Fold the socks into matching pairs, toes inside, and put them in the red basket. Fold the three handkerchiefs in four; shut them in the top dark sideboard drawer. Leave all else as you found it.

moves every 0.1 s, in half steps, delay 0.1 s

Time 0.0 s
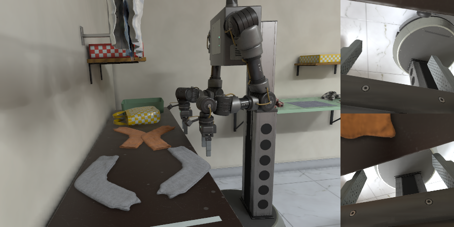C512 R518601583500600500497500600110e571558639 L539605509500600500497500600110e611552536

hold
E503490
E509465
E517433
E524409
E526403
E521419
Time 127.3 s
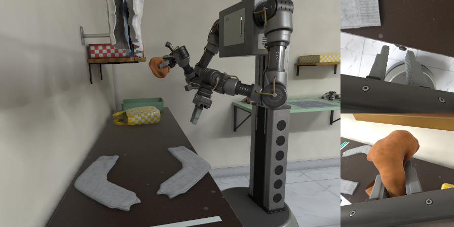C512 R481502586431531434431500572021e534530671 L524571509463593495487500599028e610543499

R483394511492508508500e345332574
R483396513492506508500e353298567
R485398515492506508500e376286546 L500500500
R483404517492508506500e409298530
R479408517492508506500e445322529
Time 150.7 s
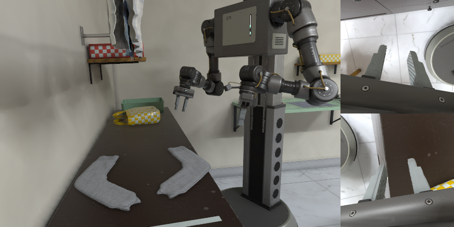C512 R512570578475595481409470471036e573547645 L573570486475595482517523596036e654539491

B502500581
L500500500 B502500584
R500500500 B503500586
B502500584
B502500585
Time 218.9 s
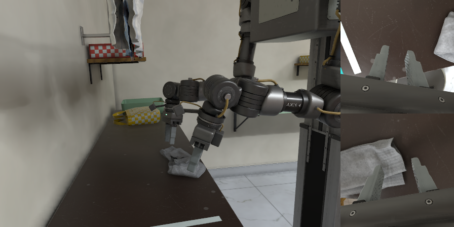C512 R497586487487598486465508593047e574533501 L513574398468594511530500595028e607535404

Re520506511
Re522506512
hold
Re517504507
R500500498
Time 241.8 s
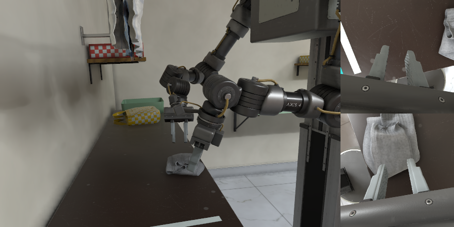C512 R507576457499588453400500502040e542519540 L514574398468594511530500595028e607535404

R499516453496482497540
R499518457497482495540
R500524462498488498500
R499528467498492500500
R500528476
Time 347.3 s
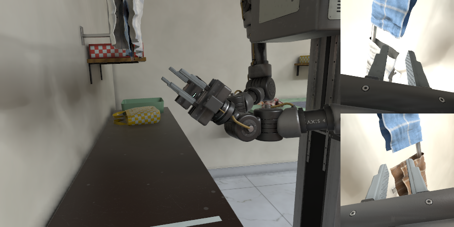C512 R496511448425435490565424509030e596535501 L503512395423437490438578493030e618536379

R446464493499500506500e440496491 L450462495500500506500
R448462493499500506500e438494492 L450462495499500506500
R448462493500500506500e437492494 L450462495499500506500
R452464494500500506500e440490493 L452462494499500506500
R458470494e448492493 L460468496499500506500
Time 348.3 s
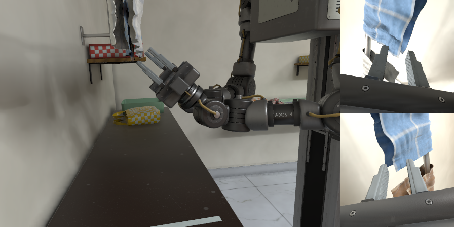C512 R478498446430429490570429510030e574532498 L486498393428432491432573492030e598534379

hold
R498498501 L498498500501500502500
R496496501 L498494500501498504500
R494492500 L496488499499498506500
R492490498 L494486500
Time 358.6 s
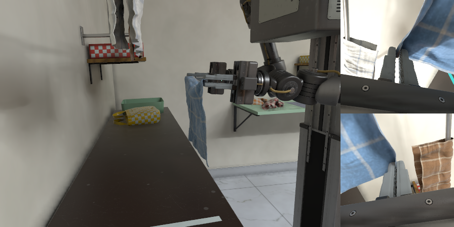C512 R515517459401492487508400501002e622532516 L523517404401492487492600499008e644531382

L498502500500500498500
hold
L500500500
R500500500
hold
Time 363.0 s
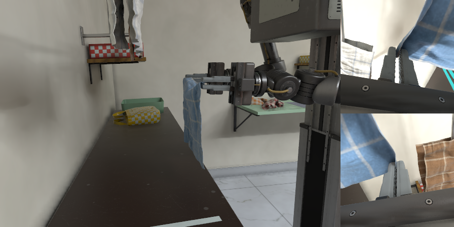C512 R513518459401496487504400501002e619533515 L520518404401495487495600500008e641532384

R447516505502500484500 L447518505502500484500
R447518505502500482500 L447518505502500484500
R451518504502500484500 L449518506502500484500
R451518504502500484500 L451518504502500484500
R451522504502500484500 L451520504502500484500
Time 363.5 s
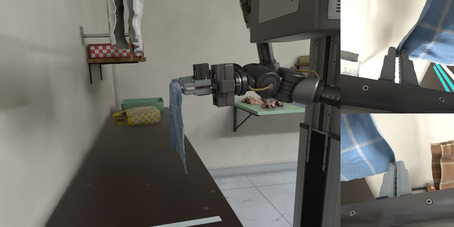C512 R501521460401508487492400500002e611534511 L508522406401507487507600501008e630535388

R451522504502500482500 L451522504502500484500
R451524504502500482500 L452524502502500482500
R452526502502500482500 L454526503502500482500
R454530503502500484500 L454530503502500482500
R454530503502500484500 L454530503502500484500
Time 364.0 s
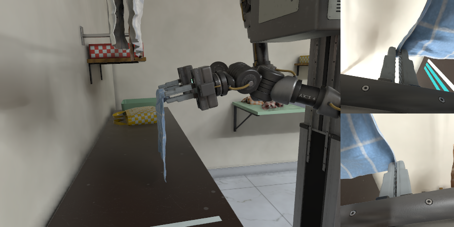C512 R489527461403522487478402498002e601535507 L496527406403521487521598503007e618536393

R456532501502500482500 L456532501502500484500
R456532501502500482500 L456532501502500484500
R459532498502500484500 L457532497502500484500
R460532496502500486500 L460532496502500486500
R460534496501500488500 L462534495501500488500
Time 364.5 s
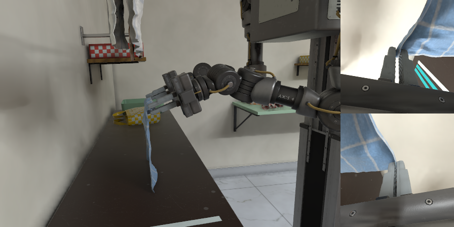C512 R478535461407535488465407496002e590535504 L485535407407535487534594504007e605536395

R462536496501500490500 L462536495503500488497
R462538495502500490500 L462538495502500490500
R464540495502500490500 L464540497502500490500
R464540495501498490500 L464540495500500492500
R464540495500498492500 L464540495501500490497
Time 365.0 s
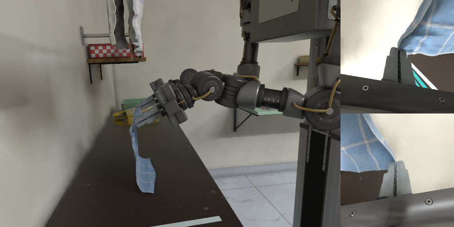C512 R468544460411544489456410495002e580534502 L475544405411543488543590506002e596535395

R466540497500500492500 L466540496501500490500
R464540495502500490500 L464540495502502490500
R464538495502500490500 L464538495502502492504
R464536495501500490500 L464536495502500492500
R464538495500500492500 L464538495501500490500
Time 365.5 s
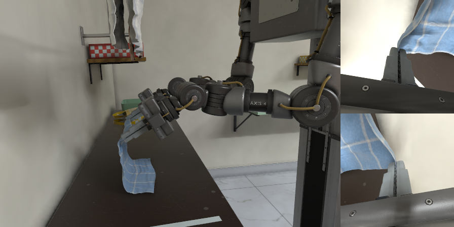C512 R458555459415551489449414494002e570532501 L465555404415551489550586507002e586532395

R464538497501500490500 L464536497501500490500
R462538495502500490500 L464538497501500490500
R462536495501500490500 L464538497502500492500
R464536495500500492500 L463536493502500492500
R466534496500498492500 L464534495502500492500
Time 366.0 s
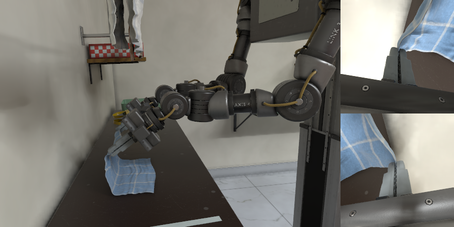C512 R449565458419558489442419493002e560528497 L456565403419557489557582508002e575528396

R470530496502500492500 L470530496502500492500
R478522497501500494500 L480522499500500494500
R488512499 L490510499
L496502499500500498500
hold
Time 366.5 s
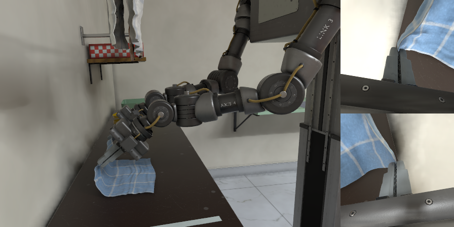C512 R443571457422562490439421493002e554525495 L450571402422561489561579508002e568525396

hold
hold
R500500500
R504500501 L504500499
R511500505500500498500 L510500501500500498500
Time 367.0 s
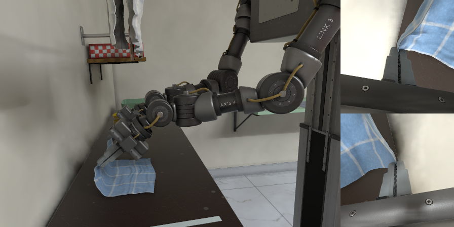C512 R443571457422562490439421493002e554525495 L450571402422562489561579508002e568524396

R518500509501500496500 L520500501
R526500511501500494500 L526500503499500496500
R530502512501500494500 L532502502500500494500
R531502510500500494500 L532502504502500492500
R529506507500500494500 L530506504501500494500
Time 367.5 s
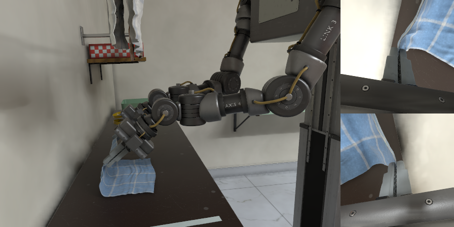C512 R448571459424565490436424492002e559528498 L456571403424564490564577508002e574527396

R528508503 L528508505501500494500
R528514503501500496500 L528514505
R528518503501500496500 L526518503501500496500
R526522504501500496500 L528524503
R526524504501500496500 L524524502499500496500
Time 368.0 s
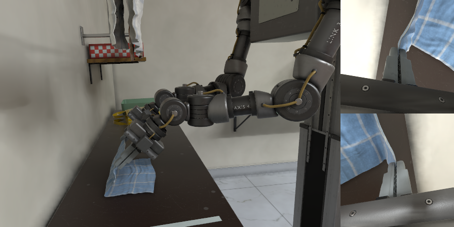C512 R455573460427567490433426492002e563529499 L462574404427567490567574509002e578529395

R524524504501500496500 L526524504
R526526504501500496500 L524524504501500496500
R526526504501500496500 L526524504501500496500
R524524502499500496500 L524524502501500496500
R524522502500500494500 L524524502501500494500
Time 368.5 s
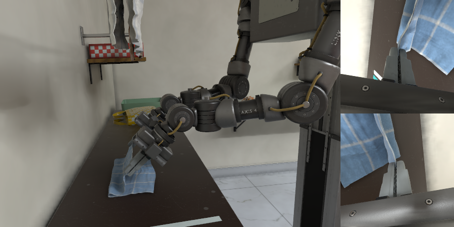C512 R462580461429570491431428491002e568531501 L469580404429570490569572509002e583531396

R524524504 L522524502
R522524503501500496500 L524524504500500494500
R522526503501500494500 L524526504
R524524502 L524524504501500496500
R526524503501500496500 L524524502501500496500
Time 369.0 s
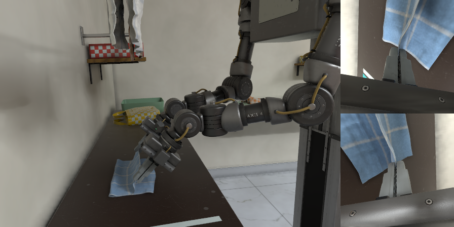C512 R467586462432573491428432491002e572532501 L475586405432572490572569509002e587532396

R522520503501500496500 L522520502501500496500e515504508
R516516502 L518516502
R512512503 L512510503500500498500
R506506501 L504504501
hold
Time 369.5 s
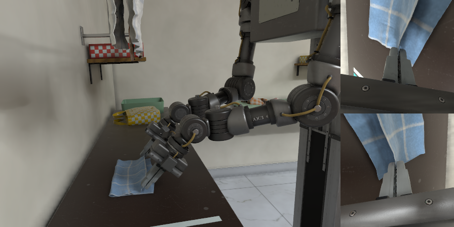C512 R472590462434574491426433491002e574533502 L479590406433574491573567510002e589533397

hold
hold
R508500500 L506500501
R512500501 L512500501
R512500501 L512500501
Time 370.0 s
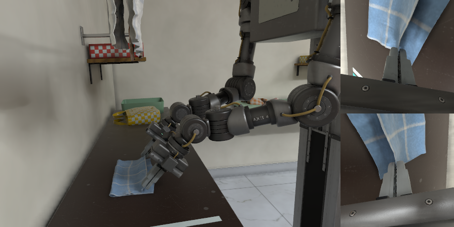C512 R473590462434574491426433491002e575533502 L480590406433574491573567510002e590533397

hold
L502500500
hold
hold
hold
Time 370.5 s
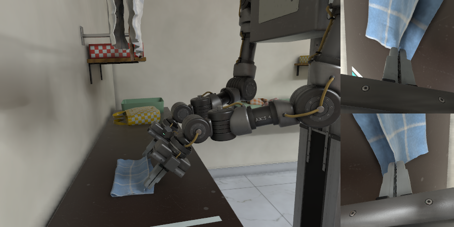C512 R473590462434574491426433491002e576533502 L481590406433574491573567510002e591533397

R500498500500500500512 L500500500500500500512
hold
R500500500
hold
hold
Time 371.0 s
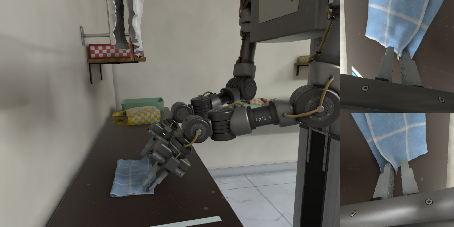C512 R473590462434574491426433491014e576533502 L481590406433574491573567510014e591533397

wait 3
R508498502 L508498502
R518494502500500502500e523504500 L518494502500500502500
R530490504499500506500 L530490504499500506500
R536484505498500508500 L536484503500500508500
R538480505500500508500 L538480505500500508500
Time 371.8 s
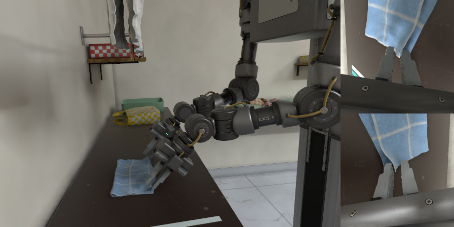C512 R477589463432573491428431491014e582535504 L485589406432573491572569510014e597535396

R536476505500500508500 L536476505498500510500
R534474504499500510500 L532474504498500510500
R530472505498500510500 L530472504499500510500
R528470503498500510500 L530470505499500510500
R528468503499500510500 L530468504498500510500
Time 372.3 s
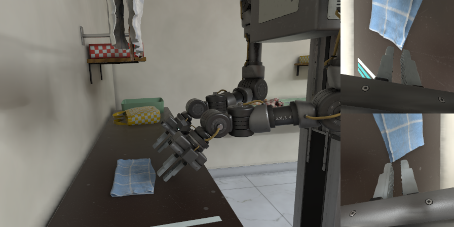C512 R485583464427568490433427491014e590536507 L492584407427567490567574509014e606536395

R530468504499500510500 L528466503498500510500
R526464503499500510500 L526466503499500510500
R524464504498500510500 L524464504499500510500
R522464503498500510500 L522464503498500510500
R518470502500500508500 L518468502498500508500
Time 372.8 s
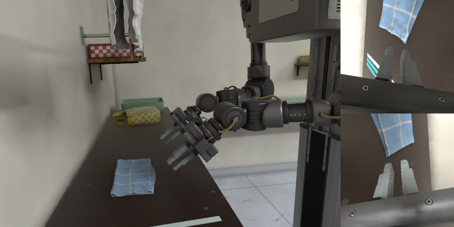C512 R492574465421561489440421493014e600536511 L500574408421560490560580508014e616536394

R514476503500502506500 L512476501499500506500
L506486501
R502496500500500502500
hold
R500500500
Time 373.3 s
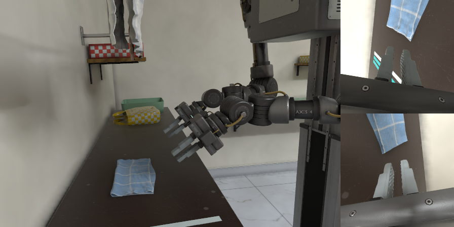C512 R495570465419558489443418493014e602536511 L502570409419558489557582507014e619536394

hold
B500500504
B500500514
B500500530
R499500498 L501500498 B500500545
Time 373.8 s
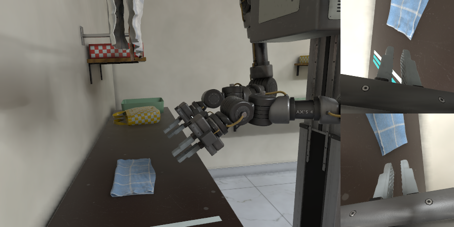C512 R495570462419558487443418491014e600536510 L503570406419558487557582509014e621536394

L503500497 B500500557
R501500496 B500500566
B500500572
L501500498 B500500572
B500500570
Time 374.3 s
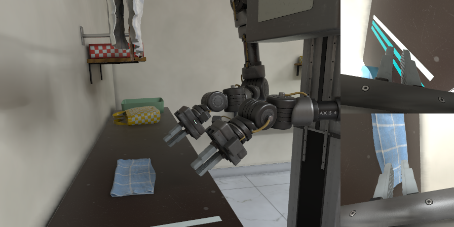C512 R496570436424558471446418480014e591536505 L516570383424558471554582520014e633536395

B500500561
B500500551
L499500502 B500500538
B500500523
R499500502 L497498503
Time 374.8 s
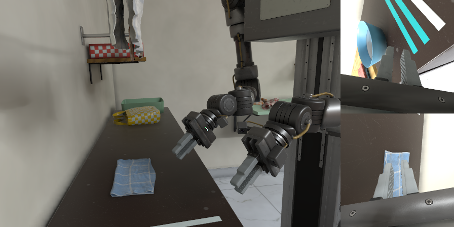C512 R504570410431558456451418469014e581536497 L535570362431558456549582531014e647536398

R497500503 L497498503
hold
hold
hold
hold
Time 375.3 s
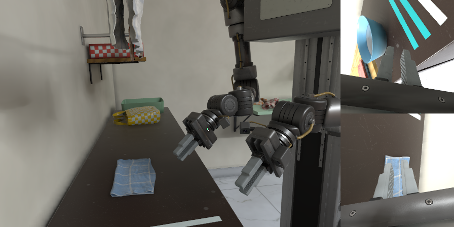C512 R504570409432558454452418468014e580536497 L536570361432558454548582532014e647536399

hold
hold
hold
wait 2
R500488494498500506518 L494488492498502506518
R499474486495500515500 L487474484495502515500
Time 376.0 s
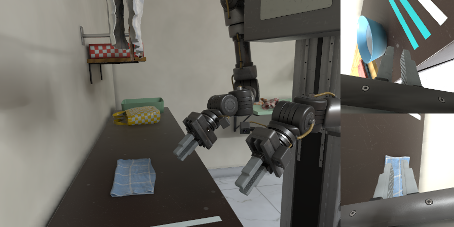C512 R504570409432557454452418468014e580536497 L536570361432557454548582532014e647536399

R497458476492498525500 L479458472491504526500
R495448469488498532500 L475448465488506532500
R496442468487496534500 L471442460486508535500
R497440466489498535500 L471440460487508536500
R497438466487498536500 L471438460487508536500
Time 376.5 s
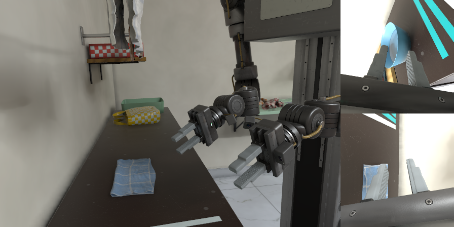C512 R503557401421534449476406476032e580536495 L529557352417532454525595521032e650536389

R497438466487498536500 L473440461487508536500
R498440469487496536500 L473438461487508536500
R498440469487496534500 L474440462487506536500
R499440467487496534500 L476438461487506536500
R499438467487498536500 L474440462484506537500
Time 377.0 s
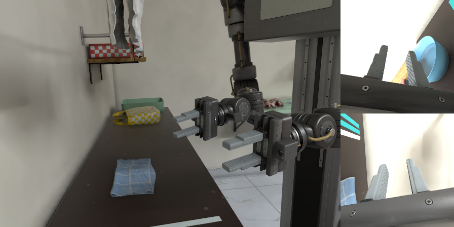C512 R502542393417503445506401486032e577536491 L523542343410500457495599510032e648535379

R500440469487498536500 L476440461486508535500
R500438469487498536500 L477440462487508536500
R500438469489496535500 L478438461487508536500
R503440469489496535500 L477440462487506536500
R502440470486498535500 L477438462486506535500
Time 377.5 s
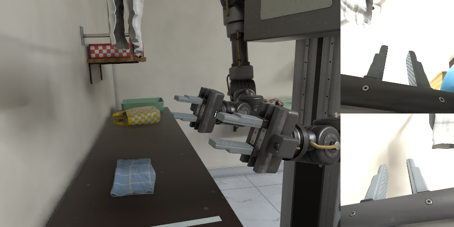C512 R503528386421475444533406496032e572535486 L517528334412470464468595500032e641534372

R502440470486498535500 L477438465486506535500
R503440469489496535500 L479440463487508536500
R505442470490496533500 L480444465489508535500
R504452477489498528500 L483452470488506529500
R503466484492498522500 L488464480492504522500
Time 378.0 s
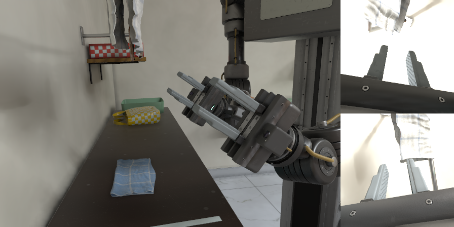C512 R503512378435445447561421507032e563533477 L512512324424439475439579493032e624529365

R502480491 L496480489
L500492497499500504500
hold
hold
hold
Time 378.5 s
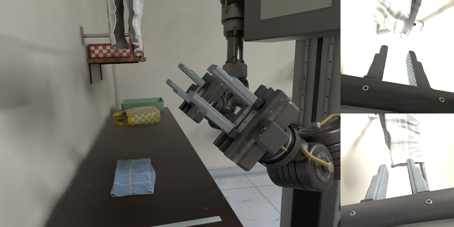C512 R504510377439441447565424509032e561533475 L511510323428435477435575492032e620528364

R491498498499500502500 L493496499
R483494499 L486490498500500503500
R473490498499500504500 L476482498
R466488497 L469480497499500504500
R461486496499500504500 L466478497499500504500
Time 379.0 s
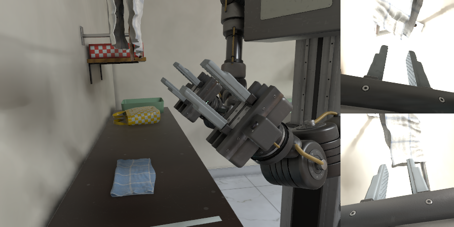C512 R499508376440439448567426509032e558532474 L507507322429433477433574491032e615527364

R464484496499500504500 L467476496499500504500
R467482496500500506500 L468476494499500504500
R470480495500500506500 L471474494499500504500
R470478495 L473476495500500503500
R470480495500500503500 L473476495500500503500
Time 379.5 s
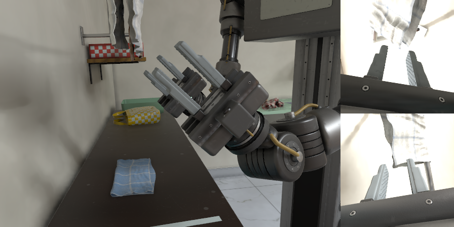C512 R491504375442437448570429509032e551530472 L499501321432431477431571491032e606523363

R472478492 L473474495
R474478488 L474474494
R477474481 L475474492
R480474477 L477476491
R484478479 L481480492
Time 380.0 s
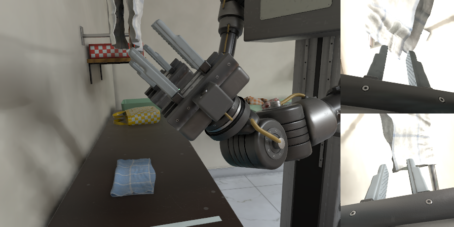C512 R484498372443437448570429509032e546528468 L493495319432430477430571491032e600519361

R487484484 L487484494
R495490490
hold
hold
R502500501
